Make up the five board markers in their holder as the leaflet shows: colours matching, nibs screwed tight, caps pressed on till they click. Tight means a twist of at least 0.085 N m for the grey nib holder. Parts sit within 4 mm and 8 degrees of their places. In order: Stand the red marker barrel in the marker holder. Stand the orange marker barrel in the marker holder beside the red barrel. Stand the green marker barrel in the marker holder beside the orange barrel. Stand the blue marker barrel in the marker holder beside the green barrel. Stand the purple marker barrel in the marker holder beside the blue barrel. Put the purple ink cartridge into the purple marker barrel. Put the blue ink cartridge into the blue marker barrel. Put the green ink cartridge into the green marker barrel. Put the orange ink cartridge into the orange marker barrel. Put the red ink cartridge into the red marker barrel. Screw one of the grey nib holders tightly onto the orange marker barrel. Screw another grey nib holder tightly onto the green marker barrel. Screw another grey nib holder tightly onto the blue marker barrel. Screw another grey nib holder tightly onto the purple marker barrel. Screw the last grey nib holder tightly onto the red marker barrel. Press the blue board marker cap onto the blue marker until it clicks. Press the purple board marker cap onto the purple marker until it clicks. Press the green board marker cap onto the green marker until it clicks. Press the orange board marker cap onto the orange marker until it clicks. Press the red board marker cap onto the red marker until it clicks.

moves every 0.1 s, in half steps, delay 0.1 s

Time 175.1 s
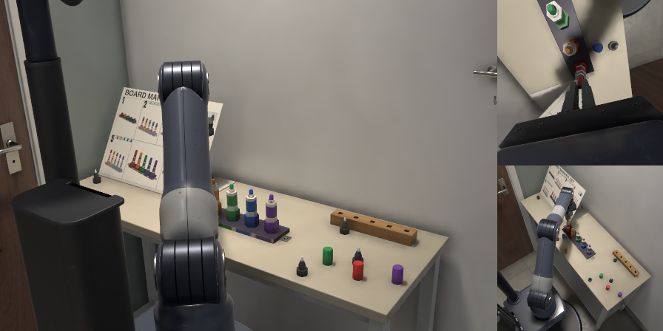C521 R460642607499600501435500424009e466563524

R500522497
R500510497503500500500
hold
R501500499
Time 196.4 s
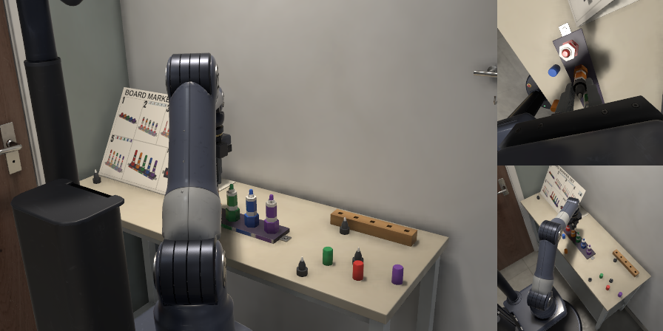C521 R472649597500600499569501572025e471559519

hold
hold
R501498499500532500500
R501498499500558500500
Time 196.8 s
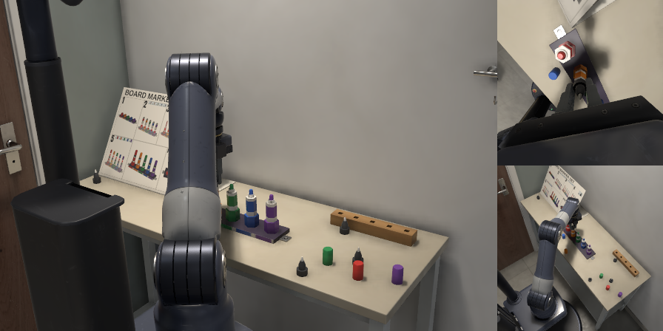C521 R472649597501600500574500568024e471559518

R503498497500544500500
hold
hold
R500498497500502500500
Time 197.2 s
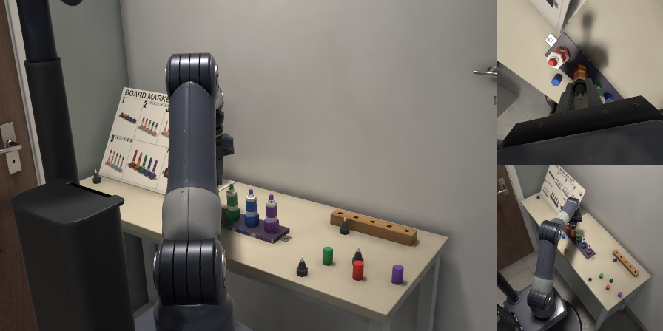C521 R472649597500600499589500545024e471559518

hold
hold
R500498497500502500515
hold
hold
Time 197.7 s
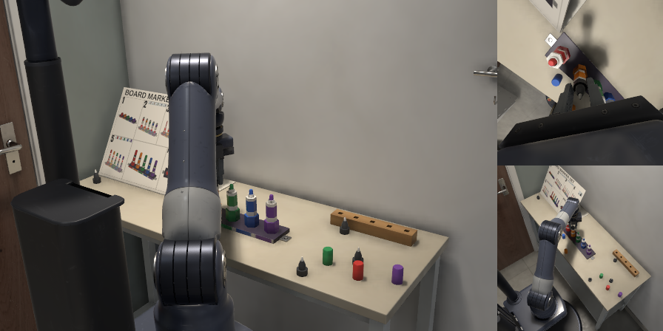C521 R472649597500600499590500544033e471559518

hold
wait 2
R501482499
R503462497500498500500
R505444494500496500500
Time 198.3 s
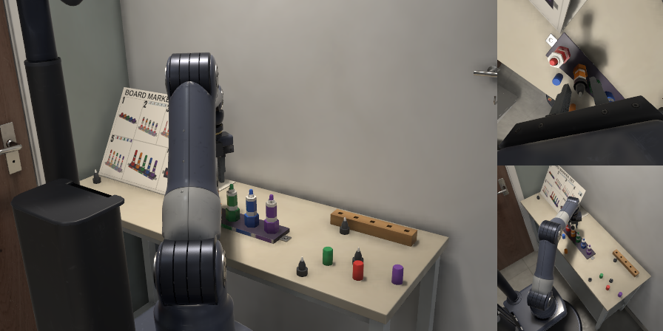C521 R472647597500600499590500544039e471558518

R511436494500492500500
R525448490500484500500
R540470485500474500500
R560494479501460501500
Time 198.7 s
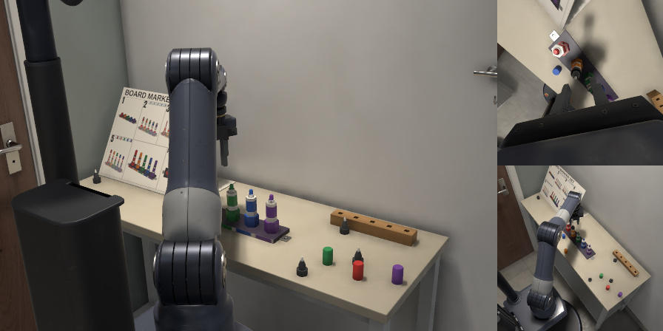C521 R476635596501600499585500552039e472555514

R576510472501448501500
R590518469500440500500
R597522467500432500500
R603522464500430500500
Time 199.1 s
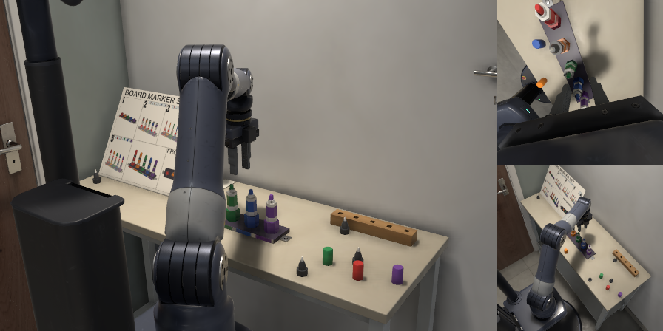C521 R494638591500600500557500582039e478554511

R602520465500430500500
R602522465500428500500
R603522464500428500500
R603522464500428500500
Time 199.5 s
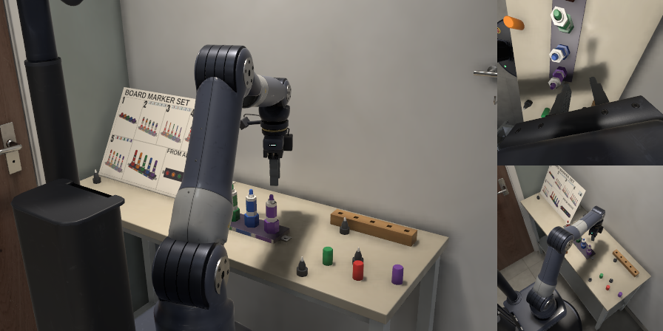C521 R516643583500600500507500600039e487554509

R602524465500430500500
R602524465500430500500
R599522465500430500500
R595520467501432499500
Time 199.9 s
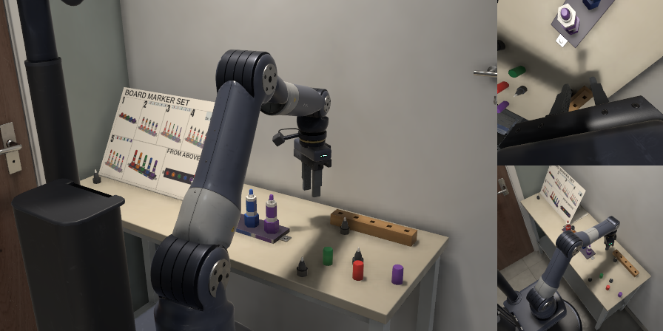C521 R539648576500600499456500590039e497556508

R586520470501440499500
R564518477501456499500
R540520485501472501500
R519522493501484501500
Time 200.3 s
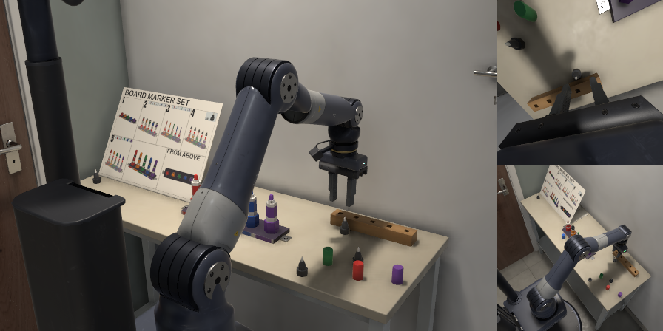C521 R555653570500600500425500566039e507560508

R507526495
R500518497
hold
hold
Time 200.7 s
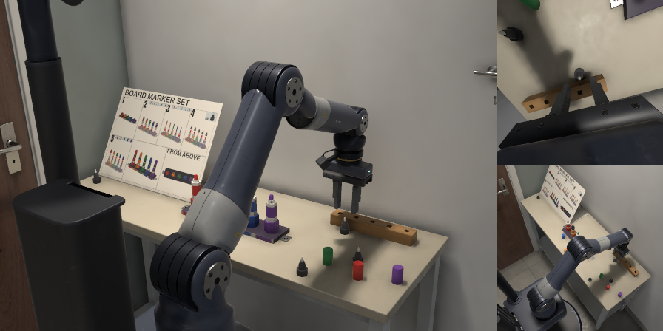C521 R557658570499600500422499562039e509563509

hold
hold
hold
R499498499
R497498500
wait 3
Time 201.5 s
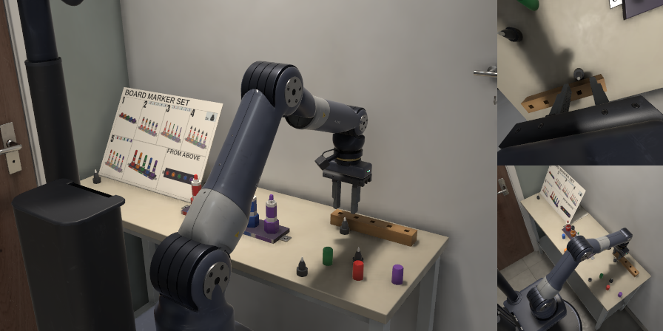C521 R557658570499600500422499562039e509563509

R498514496
R498532496500500497500
R500548494
R498556496
R500548497
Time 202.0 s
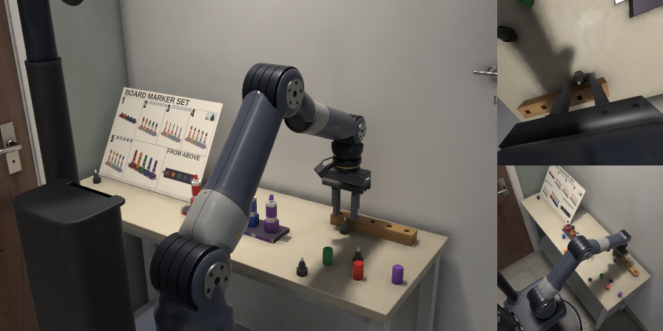C521 R556664570500600500422500562039e510564511

R500536497
R500516497
hold
hold
